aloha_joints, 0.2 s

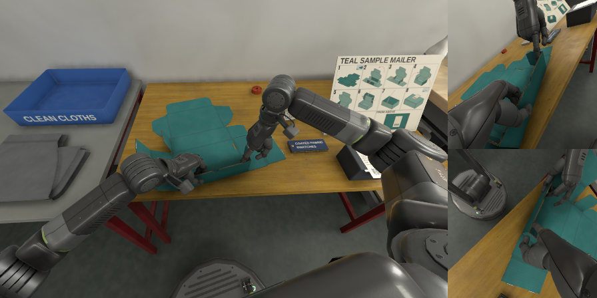R joints 59 53 -55 108 75 -98 -36, 407 -286 89, -6 -53 -85, 10 84 -53, 0, tips 32 81 91, 24 143 97, 5 40 64, -9 37 59, -21 37 55. L joints 45 26 -62 112 41 -63 28, 405 -44 40, -5 -20 -98, -70 71 -11, 0, tips 28 -45 120, 22 -57 122, 3 -37 104, -12 -105 122, -28 -103 103. Torso joints 268. Base. Head -17 48. Camera 96 -25 572, 59 -20 -78, -30 -95 2
[0.782, 0.447, -1.076, 1.957, 0.707, -1.100, 0.483, 0.00, 0.028, -0.045, 0.120, 0.022, -0.057, 0.122, 0.003, -0.037, 0.104, -0.012, -0.105, 0.122, -0.028, -0.103, 0.103, 1.022, 0.928, -0.956, 1.885, 1.313, -1.706, -0.630, 0.00, 0.032, 0.081, 0.091, 0.024, 0.143, 0.097, 0.005, 0.040, 0.064, -0.009, 0.037, 0.059, -0.021, 0.037, 0.055, 0.268, 0.000, 0.000, 0.000, -0.303, 0.835]

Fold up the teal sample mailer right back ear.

[0.782, 0.444, -1.078, 1.952, 0.704, -1.105, 0.485, 0.00, 0.023, -0.073, 0.102, 0.021, -0.043, 0.115, 0.001, -0.033, 0.099, -0.012, -0.105, 0.122, -0.028, -0.103, 0.103, 0.996, 0.961, -0.943, 1.947, 1.317, -1.699, -0.542, 0.00, 0.031, 0.082, 0.090, 0.028, 0.143, 0.097, 0.005, 0.040, 0.064, -0.010, 0.037, 0.059, -0.021, 0.038, 0.054, 0.268, 0.000, 0.000, 0.000, -0.301, 0.835]
